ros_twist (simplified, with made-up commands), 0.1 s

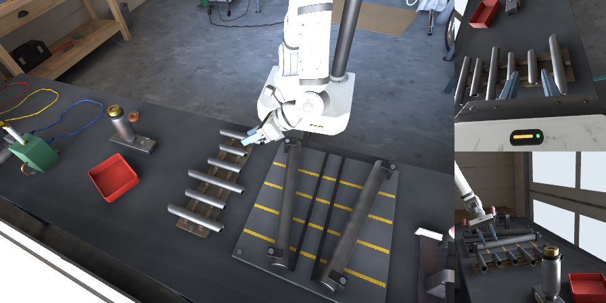R 404 -67 94, 12 -77 -63, -97 6 -25, 41. Camera 914 143 696, -56 -32 -76, -35 93 -13

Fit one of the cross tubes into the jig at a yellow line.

twist: {linear: {x: 0.021, y: -0.099, z: -0.116}, angular: {x: 0.20, y: 0.16, z: 0.00}}
gripper: {position: 0.041}
